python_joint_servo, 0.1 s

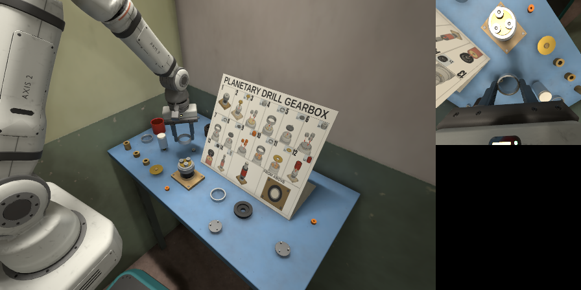R joints 2 30 115 0 34 -40, 537 -21 91, 1 0 -100, -61 79 -1, 48. Torso joints 518. Base. Camera 35 -482 593, 66 42 -63, 51 -86 -3
arm.servo_j([0.043, 0.524, 2.008, -0.001, 0.601, -0.704])
arm.gripper.move(0.048)
torso.move(0.518)
base.move(0.000, 0.000, 0.000)

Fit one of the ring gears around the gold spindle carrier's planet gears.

arm.servo_j([0.115, 0.437, 2.113, -0.005, 0.587, -0.723])
arm.gripper.move(0.044)
